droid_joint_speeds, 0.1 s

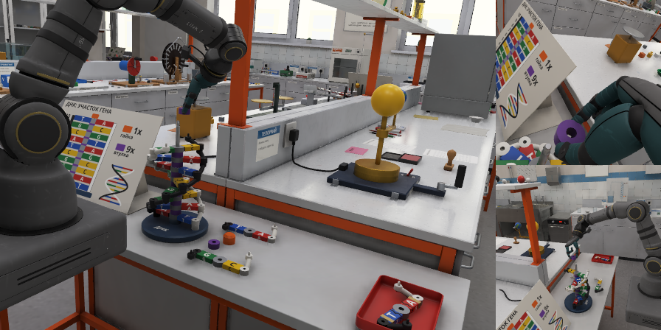R joints 19 19 5 92 45 70 -63, 485 30 324, -28 32 -91, 76 65 0, 12, tips 13 22 104, 13 56 105, 5 38 53. Torso joints 573. Base. Camera -341 -646 487, 83 49 -27, 52 -85 7

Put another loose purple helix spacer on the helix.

[-0.01, -0.18, 0.02, 0.34, 0.00, -0.11, -0.11, 1.00, 0.000, 0.000, 0.000, 0.000, 0.000, 0.000, 0.000, 0.000, 0.000, 0.000, 0.000, 0.000, 0.00]
